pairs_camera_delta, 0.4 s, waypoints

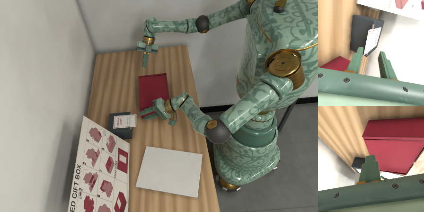R -81 -227 1408, -19 92 33, 96 11 25, 0. L -69 46 1240, -88 33 34, -47 -54 -70, 34. Base. Camera 1099, -8 -62 -78

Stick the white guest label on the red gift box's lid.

R: position x=+0 y=+0 z=+0 | L: position x=-31 y=+17 z=+19 rotation rx=-0.2 ry=-2.3 rz=+2.4 grip=-1
